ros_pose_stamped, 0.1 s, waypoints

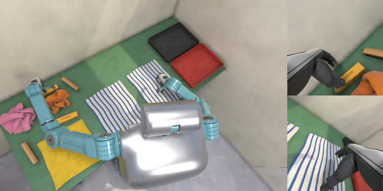R 449 -148 938, 0 0 -100, 100 0 0, 96, tips 15 -12 123, 21 106 124, 4 106 125. L 550 623 902, 10 4 -99, -91 -40 -11, 54, tips 15 -12 125, 21 -81 126, 4 -81 125. Base. Camera -17 192 1939, 36 -19 -91, -19 -97 13
right_pose: {position: {x: 0.4486, y: -0.1484, z: 0.9377}, orientation: {x: -0.707, y: -0.707, z: 0.001, w: 0.001}}
right_gripper: {position: 0.0960}
right_thumb: {thumb_x: 0.0150, thumb_y: -0.0120, thumb_z: 0.1231}
right_index: {index_x: 0.0212, index_y: 0.1056, index_z: 0.1243}
right_middle: {middle_x: 0.0040, middle_y: 0.1063, middle_z: 0.1253}
left_pose: {position: {x: 0.5499, y: 0.6235, z: 0.9019}, orientation: {x: -0.835, y: 0.547, z: -0.032, w: 0.044}}
left_gripper: {position: 0.0539}
left_thumb: {thumb_x: 0.0151, thumb_y: -0.0124, thumb_z: 0.1246}
left_index: {index_x: 0.0210, index_y: -0.0813, index_z: 0.1258}
left_middle: {middle_x: 0.0040, middle_y: -0.0813, middle_z: 0.1254}
base: {forward: 0.0000, left: 0.0000, turn_left: 0.000}

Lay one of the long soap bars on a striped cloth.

right_pose: {position: {x: 0.4489, y: -0.1482, z: 0.9371}, orientation: {x: -0.707, y: -0.707, z: 0.000, w: 0.000}}
left_pose: {position: {x: 0.5554, y: 0.6296, z: 0.8530}, orientation: {x: -0.834, y: 0.549, z: -0.033, w: 0.045}}
left_gripper: {position: 0.0542}
left_thumb: {thumb_x: 0.0153, thumb_y: -0.0121, thumb_z: 0.1246}
left_index: {index_x: 0.0210, index_y: -0.0813, index_z: 0.1262}
left_middle: {middle_x: 0.0042, middle_y: -0.0807, middle_z: 0.1253}
